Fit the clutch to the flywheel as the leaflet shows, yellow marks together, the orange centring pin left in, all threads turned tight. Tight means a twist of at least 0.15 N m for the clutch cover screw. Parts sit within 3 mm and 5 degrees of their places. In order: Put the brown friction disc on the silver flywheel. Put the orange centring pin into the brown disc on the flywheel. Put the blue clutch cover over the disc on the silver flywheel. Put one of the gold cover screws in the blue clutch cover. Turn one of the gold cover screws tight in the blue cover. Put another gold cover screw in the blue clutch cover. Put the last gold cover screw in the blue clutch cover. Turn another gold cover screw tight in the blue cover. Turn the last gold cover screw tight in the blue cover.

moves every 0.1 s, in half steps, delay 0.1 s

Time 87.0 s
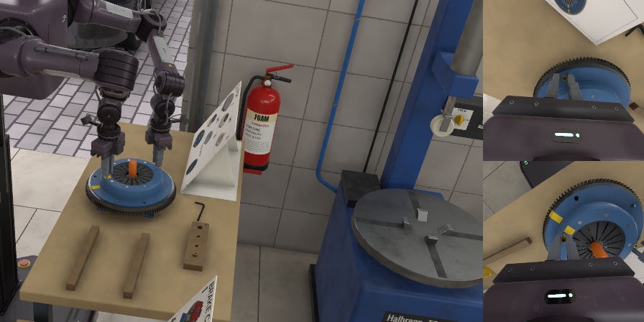C530 R431748628500600499532500595011e444636567 L467757665500600500554500416016e445662730

R447512562500426502500e510494594 L498498500502400500500
R456516540502446502500e503496570 L498496498502404500500e502504496
R475508519502472500500 L494498494500426500500e502500496
R490502506502490500500 L496498492500454500500e506492492
L496498492500478500500e506492492
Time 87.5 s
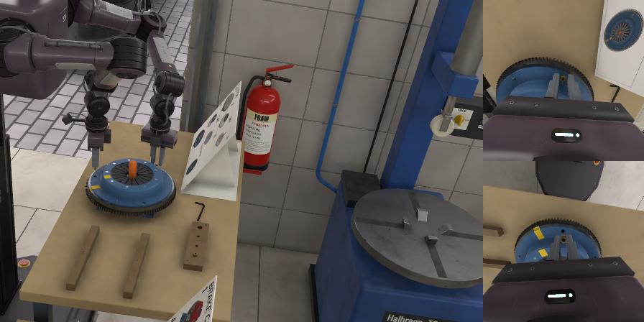C530 R420750641500600500481500598011e447636589 L466757665500600500598500483016e444663730

L496502496
R498498498 L498508500
L498514500500500500483
hold
L498502498
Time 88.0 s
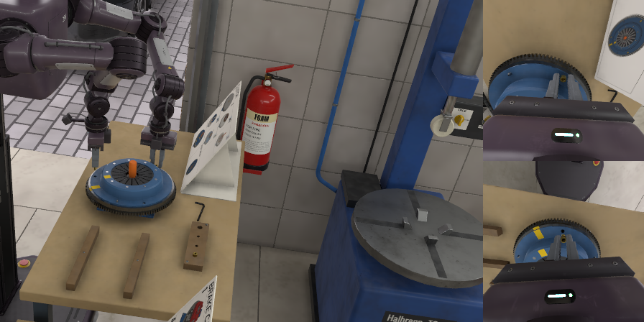C530 R420751641500600500481500598011e447636589 L466760664500600500599500489016e445662729

hold
R498500498
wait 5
R500500498
hold
hold
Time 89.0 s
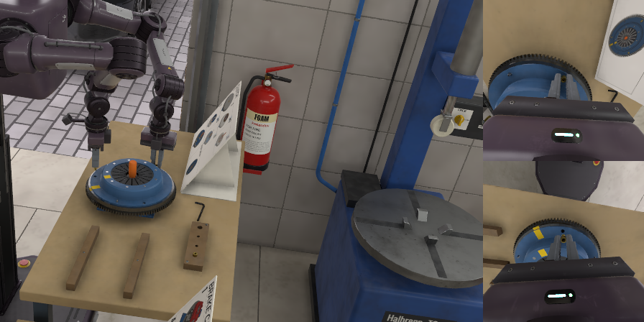C530 R420751641500600500481500598011e447636589 L466760664500600500599500489010e445663729

hold
R498508496 L498500498500528500500
R498518494 L498500498500558500500
R498524496 L498500498500580498500
R498524498 L498500498500598498500e510476492
R498522498 L498500498500606500500
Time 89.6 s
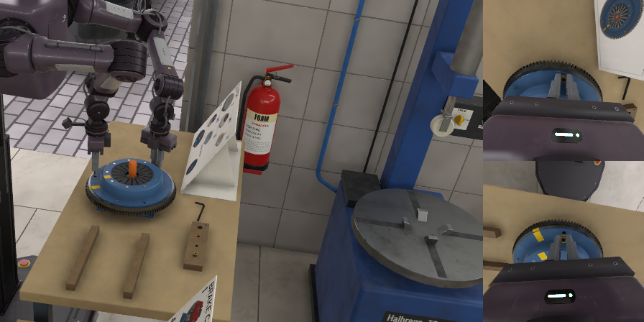C530 R420754640500600500481500598011e447638589 L466760664500600500588500452010e446661728

R498520498 L498500500500606500500
R498514498 L496500500500606500500
R498508498 L496500500500606500500e509474488
L496500500500606500500
L496500500500606500500
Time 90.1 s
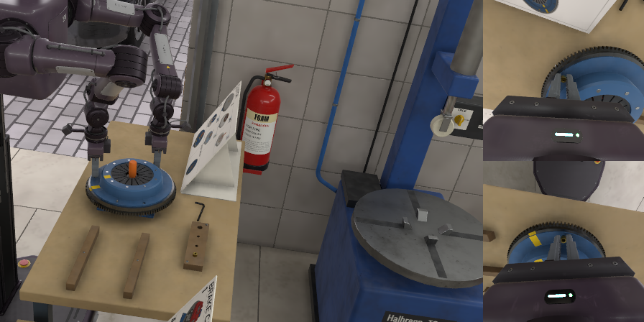C530 R420759640500600501481499598011e447642590 L466760664500600500505500400010e448653725

L496500502500606500500e509470482
L496500502500606500500
L496500502500606498500
L496500504500606498500e504486490
Re500498498 L496500504502606500500e502496494
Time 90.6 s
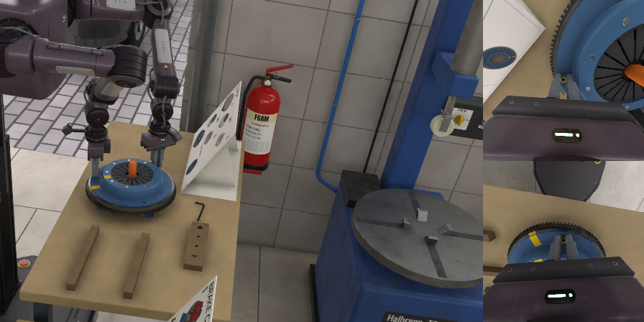C530 R420759640500600501481499598011e447642590 L466760663500600499417500444010e450645721

Re502498500 L498500504502606500500e502502496
L498500504502606500500e500504498
Re502504496 L498500504502606500500e502498494
L500500504502606500500
L500500504502602498500
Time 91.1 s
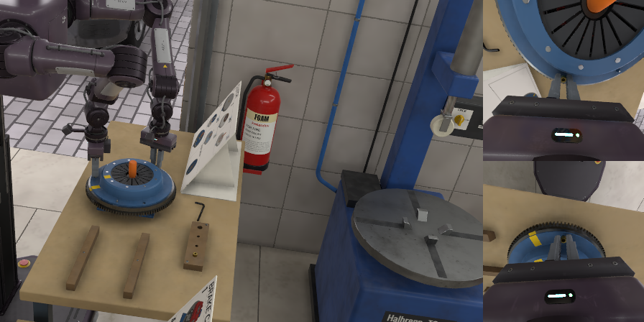C530 R420759640500600501481499598011e447642590 L466760663500600499409500543010e451644720

L500500504500588498500
R498500496498500500500 L500500504500568500510
L500500504502536500506
L500498504502512498500
hold
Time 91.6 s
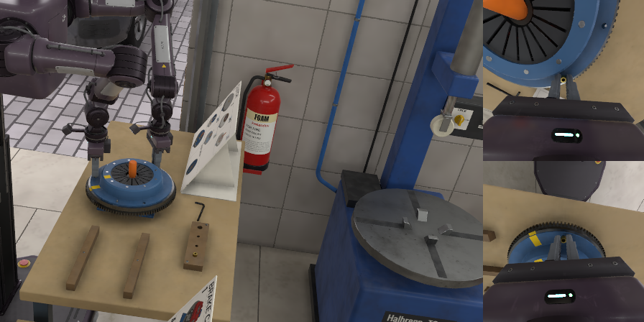C530 R420759640500600500481500598011e447642590 L466760664499600499460500592010e451639716

hold
L500500500
hold
hold
R498500496500528500500 L500490500500484500500
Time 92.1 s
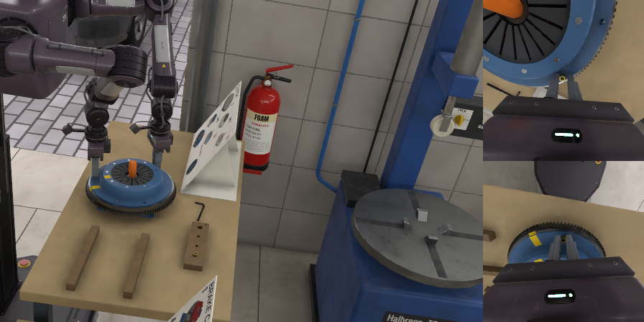C530 R420759640500600500481500598011e447642590 L466760664500600500461500592016e451639716

R498500496500558500500 L502484504500464500500
R498500496498582500500 L502488502500436500500
R498500496498600500500 L498496498500410500500
R498500496500606500500 L498498500502400500500
R498500496500608500500 L498498498502400500500
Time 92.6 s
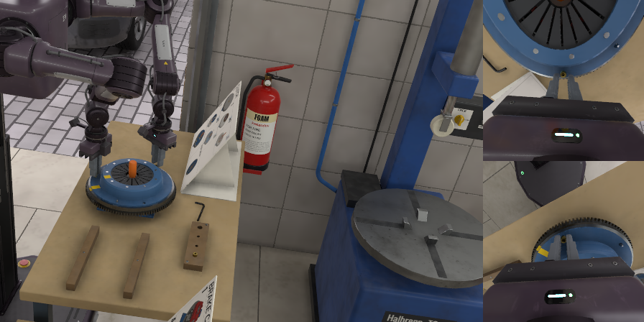C530 R420759640500600500548500588011e447648586 L467758665500600499417500556016e450641721

R498500496500608500500 L498498498500400500500
R498500496498608500500 L498498498500398500500
R498500496498608500500 L498498498500398500500
R496500496500608500500 L498500498500400500500
R496500496500608500500 L498500498502400500500e496522504
